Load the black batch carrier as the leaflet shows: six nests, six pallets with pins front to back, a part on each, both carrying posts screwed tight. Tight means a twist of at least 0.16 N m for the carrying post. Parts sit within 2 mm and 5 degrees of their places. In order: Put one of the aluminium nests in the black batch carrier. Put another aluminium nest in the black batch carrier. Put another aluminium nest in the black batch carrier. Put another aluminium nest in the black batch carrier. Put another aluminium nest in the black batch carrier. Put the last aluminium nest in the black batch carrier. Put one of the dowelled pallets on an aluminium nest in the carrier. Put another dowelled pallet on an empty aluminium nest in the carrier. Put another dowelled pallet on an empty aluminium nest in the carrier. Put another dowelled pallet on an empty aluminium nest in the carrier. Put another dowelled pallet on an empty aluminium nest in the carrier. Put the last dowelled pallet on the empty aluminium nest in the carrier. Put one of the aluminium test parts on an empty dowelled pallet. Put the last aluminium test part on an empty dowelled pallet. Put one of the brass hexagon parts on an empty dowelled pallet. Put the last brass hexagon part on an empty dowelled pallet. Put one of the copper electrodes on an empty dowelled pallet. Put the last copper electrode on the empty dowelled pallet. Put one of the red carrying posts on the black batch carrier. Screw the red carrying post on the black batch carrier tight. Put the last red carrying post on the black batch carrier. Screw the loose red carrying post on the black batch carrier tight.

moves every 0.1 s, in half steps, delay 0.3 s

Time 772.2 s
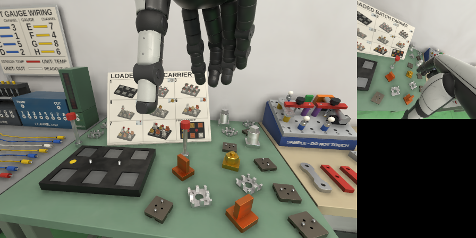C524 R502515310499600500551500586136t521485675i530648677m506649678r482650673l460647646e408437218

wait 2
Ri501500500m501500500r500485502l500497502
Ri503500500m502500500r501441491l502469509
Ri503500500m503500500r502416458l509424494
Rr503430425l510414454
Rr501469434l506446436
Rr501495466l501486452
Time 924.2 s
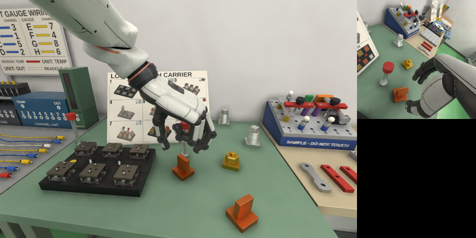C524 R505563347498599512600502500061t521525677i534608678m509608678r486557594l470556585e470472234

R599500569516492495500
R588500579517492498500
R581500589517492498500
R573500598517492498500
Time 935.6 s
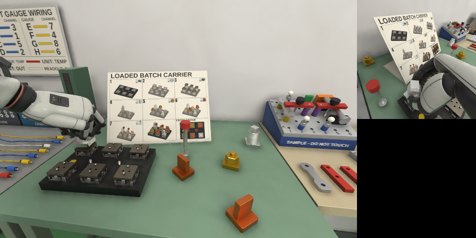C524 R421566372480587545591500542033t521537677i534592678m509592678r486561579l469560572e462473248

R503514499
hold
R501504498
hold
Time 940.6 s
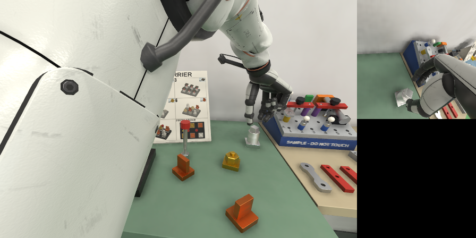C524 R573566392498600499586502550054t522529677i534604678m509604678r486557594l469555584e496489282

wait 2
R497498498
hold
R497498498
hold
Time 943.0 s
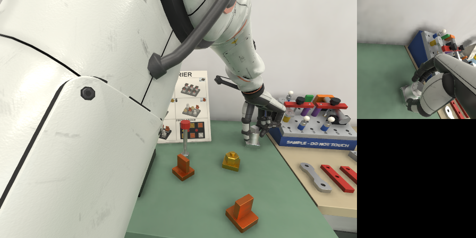C524 R573581392500600499586500551048t522531677i534601678m509601678r486557594l469555584e497490284

Rt500504500i500494500m500495500
Rt500499500i500494500m500495500
Rt500502500i500498500m499500500
Rt500511497i499495498m499497498r500501498l501500498
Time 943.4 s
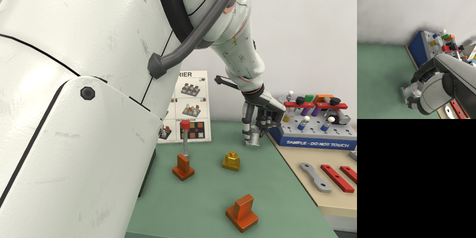C524 R572581392500600499586500551036t522536677i534593679m509594678r486557594l469555584e497490284

Rt501521495i499492497m499494497r500500496l501501496
Rt502525493i498489496m500491496r500500496
Rt502523494m500491497r500500496l501501496
Ri498488497m500490497r500500496l501501497
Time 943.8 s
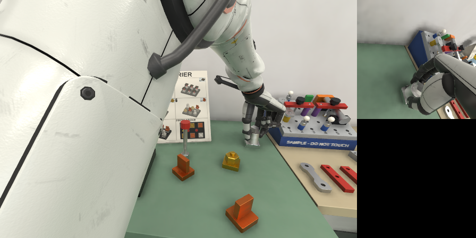C524 R572581392500600499586500551033t521537676i534591678m508592677r486557592l470556582e497490284

Rr500500496l501501497
Rr499501496l500501497
Rr499501496l500501497
R498490499
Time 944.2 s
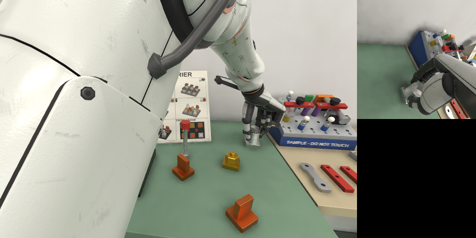C524 R572581392500600499586500551032t521538676i534591678m509592677r486557587l470557578e497490284

R499474497r500501496l500501497
R487454486500498500500
R469440465
R448438441500498500500t503523494i498488496r500502499l500501499
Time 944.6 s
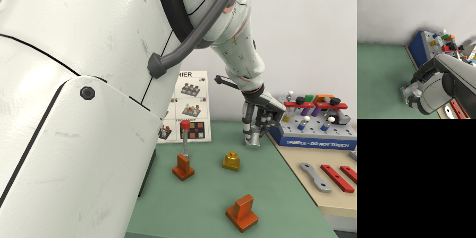C524 R572580392500600499586501551032t521538676i534591678m509592678r486558583l470558575e497490284

R432446425500496500500
R418458417
R413470419497496501500r499502499
R408474423
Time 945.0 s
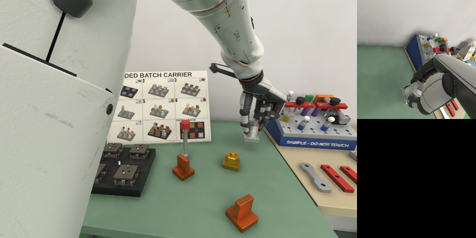C524 R564569383500600500585500552032t521538676i534591678m509592678r486559580l469560573e491483275

R404476426496496503500
R399480430498496503500
R398482433496496503500
R394484440496496503500
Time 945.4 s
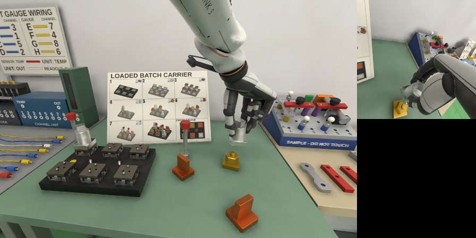C524 R545562366501600501584499554032t522538676i534591678m509592678r486561580l469560572e478474254

R388484446496496503500
R388484454495496504500
R386486459495494504500
R384488465498494503500
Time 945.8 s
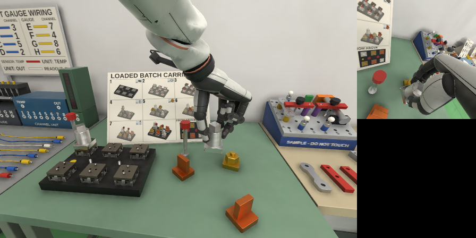C524 R522559352502600501582498557032t522538676i534591678m509592678r486561580l469560572e469472234

R381490470498496503500
R380494476495496504500
R381502484495496504500
R387512489497494505500
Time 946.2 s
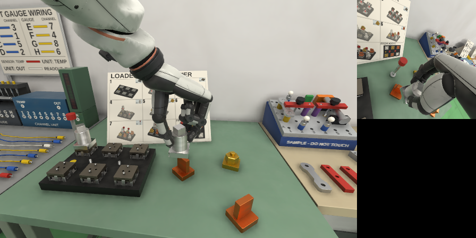C524 R497556343502600501580498559032t522538676i534591678m509592678r486561580l469560572e468474218

R398526493
R426532497
R463532500498498503500
R486524501498498503500
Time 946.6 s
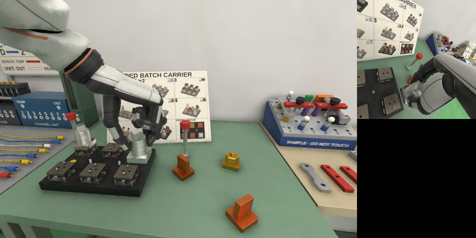C524 R472557340502600501579498562032t522538676i534591678m509592678r486561580l469560572e475475216

hold
R500500500
hold
hold
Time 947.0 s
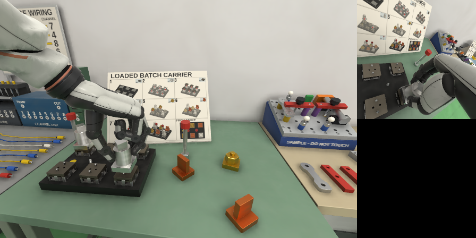C524 R464564340501600499578500562032t522538676i534591678m509592678r486561580l469560572e476474221

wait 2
R503496499
hold
R502498501
R502498501
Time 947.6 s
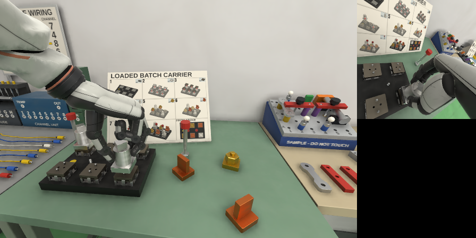C524 R464564340500600499578500562032t522538676i534591678m509592678r486561580l469560572e476474221

hold
R501498498
R501504498
R503508499500498500500
R503508499
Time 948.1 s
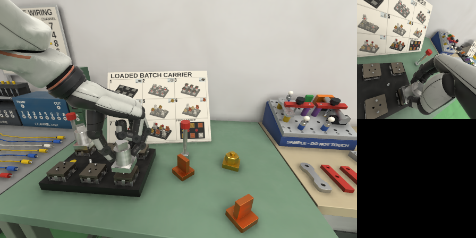C524 R464564340500600499578500562032t522538676i534591678m509592678r486561580l469560572e475474221

R501504498
R501504498
R501504498
R500510500
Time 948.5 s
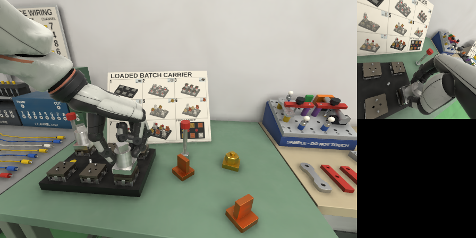C524 R464565340500600499578500563032t522538676i534591678m509592678r486561580l469560572e475474221

R500516500
R501510498
hold
hold
